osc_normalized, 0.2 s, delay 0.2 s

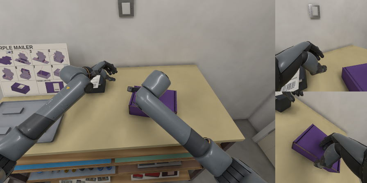R 556 19 952, -8 1 -100, 100 -2 -8, 51, tips 17 12 124, 27 81 125, 6 78 125, -16 81 121. L 673 227 1003, 33 -56 -76, -94 -13 -32, 30, tips 17 -24 124, 26 -70 125, 6 -70 125, -15 -70 121. Base. Camera 131 13 1443, 70 11 -70, 15 -99 0

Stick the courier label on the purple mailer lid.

[0.094, -0.110, 0.040, 0.042, -0.007, 0.194, 0.19, 0.000, 0.016, 0.000, -0.002, -0.017, 0.000, 0.000, -0.018, 0.000, 0.002, -0.017, 0.000, -0.118, 0.169, 0.021, -0.004, -0.160, 0.152, 0.37, 0.000, 0.000, 0.000, 0.000, 0.000, 0.000, 0.000, 0.000, 0.000, 0.000, 0.000, 0.000, 0.000, 0.000, 0.000]
